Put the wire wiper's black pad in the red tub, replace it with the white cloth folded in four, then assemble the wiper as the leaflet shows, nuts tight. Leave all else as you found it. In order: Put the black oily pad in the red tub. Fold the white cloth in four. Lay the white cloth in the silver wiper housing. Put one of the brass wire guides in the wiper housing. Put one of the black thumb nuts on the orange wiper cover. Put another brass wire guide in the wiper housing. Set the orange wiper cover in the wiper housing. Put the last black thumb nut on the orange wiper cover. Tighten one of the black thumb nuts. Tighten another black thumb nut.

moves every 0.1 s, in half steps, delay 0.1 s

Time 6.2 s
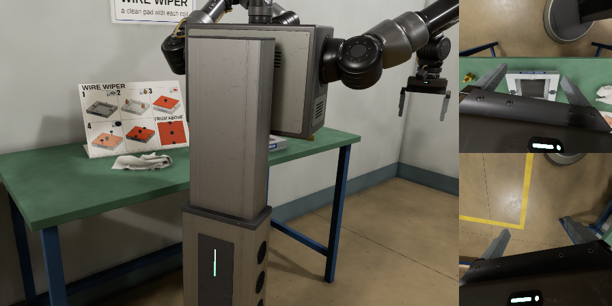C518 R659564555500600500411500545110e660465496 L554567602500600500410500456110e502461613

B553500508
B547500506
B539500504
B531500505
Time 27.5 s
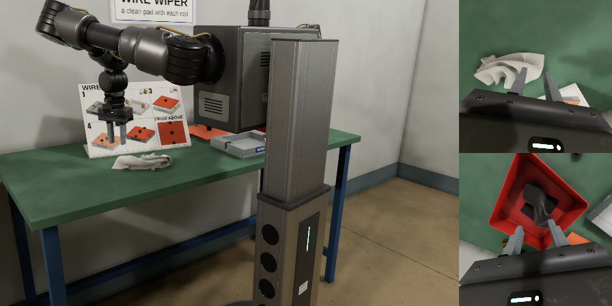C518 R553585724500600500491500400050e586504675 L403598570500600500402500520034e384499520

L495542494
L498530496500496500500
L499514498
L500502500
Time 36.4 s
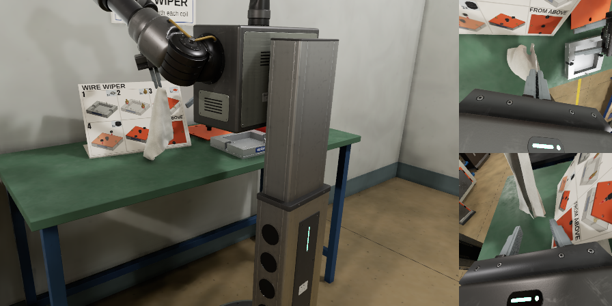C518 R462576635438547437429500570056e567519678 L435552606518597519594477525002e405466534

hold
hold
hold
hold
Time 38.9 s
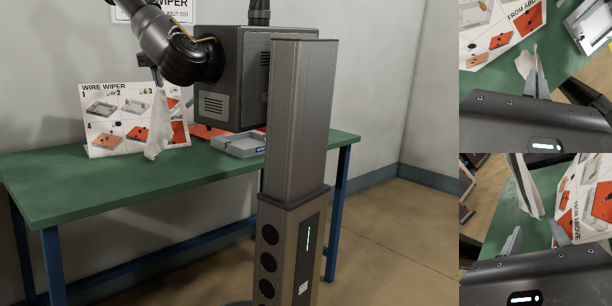C518 R462576635438547437429500570056e567519678 L436551605516597517594490467002e410461534

L510496498511552506500
L505498497508536503500
hold
L499498498502504499500
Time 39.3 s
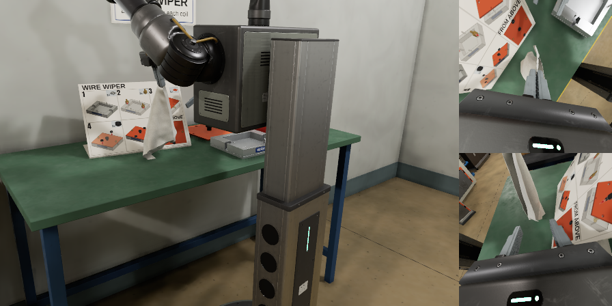C518 R462576635438547437429500570056e567519678 L438550605518597518578497438002e410460533

L500500500
hold
hold
hold
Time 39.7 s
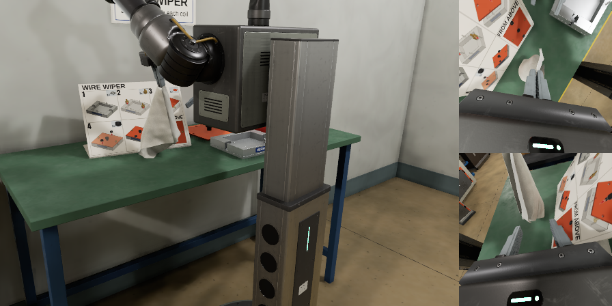C518 R462576635438547437429500570056e567519678 L438550605518596519577498436002e410460533

hold
hold
hold
hold
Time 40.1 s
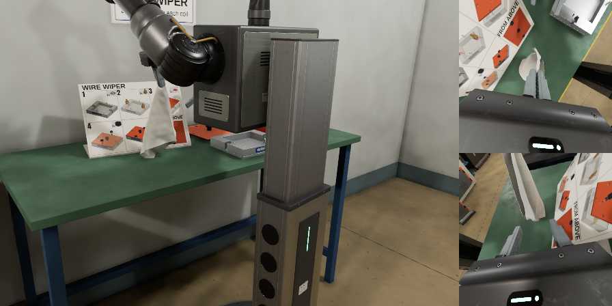C518 R462576635438547437429500570056e567519678 L438550605518597519577498437002e410460533

hold
hold
hold
hold
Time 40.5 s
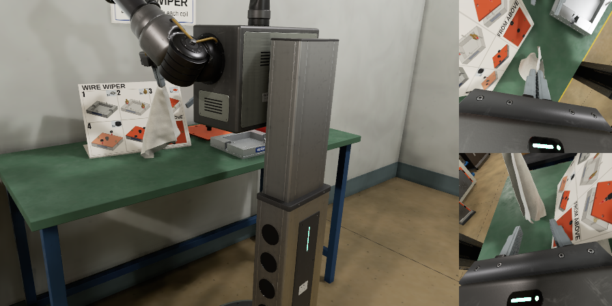C518 R462576635438547437429500570056e567519678 L438550605518597519577498437002e410460533

hold
hold
hold
hold
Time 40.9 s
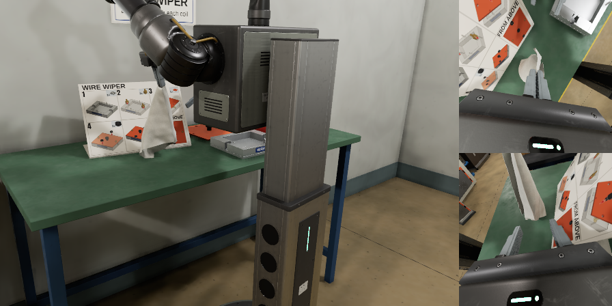C518 R462576635438547437429500570056e567519678 L438550605518597519577498437002e410460533

hold
hold
hold
hold
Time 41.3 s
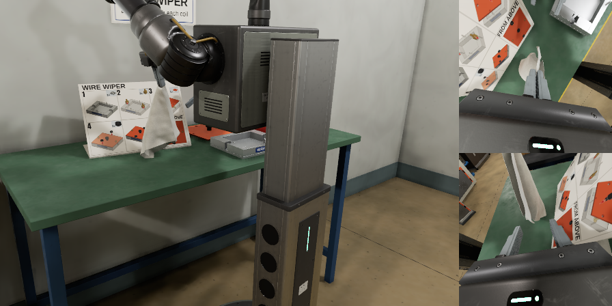C518 R462576635438547437429500570056e567519678 L438550605518597519577498437002e410460533

hold
hold
hold
hold
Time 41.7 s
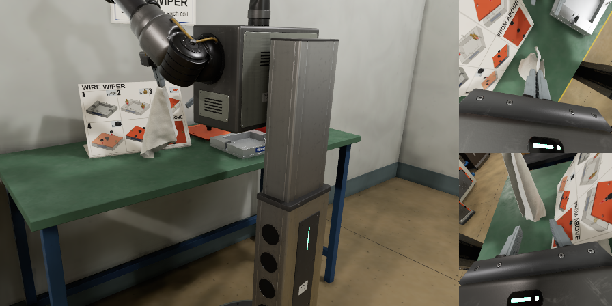C518 R462576635438547437429500570056e567519678 L438550605518597519577498437002e410460533

hold
hold
hold
hold
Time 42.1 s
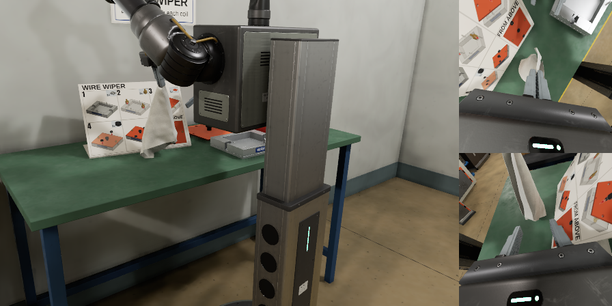C518 R462576635438547437429500570056e567519678 L438550605518597519577498437002e410460533

hold
hold
hold
hold
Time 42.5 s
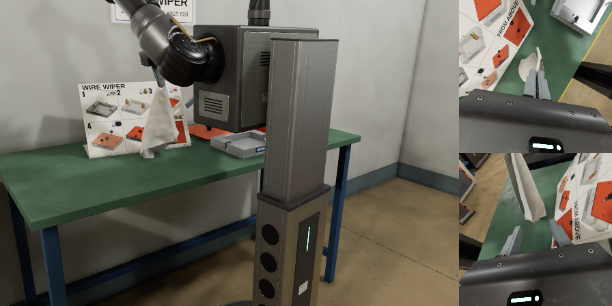C518 R462576635438547437429500570056e567519678 L438550605518597519577498437002e410460533

hold
hold
hold
hold
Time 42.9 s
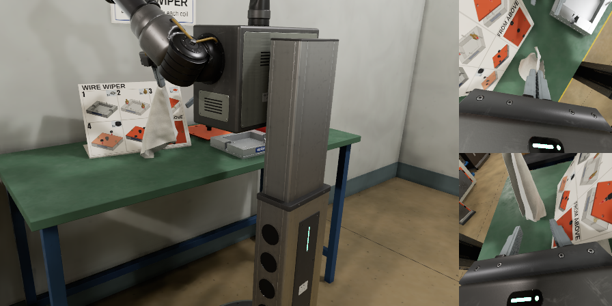C518 R462576635438547437429500570056e567519678 L438550605518597519577498437002e410460533

hold
hold
hold
hold
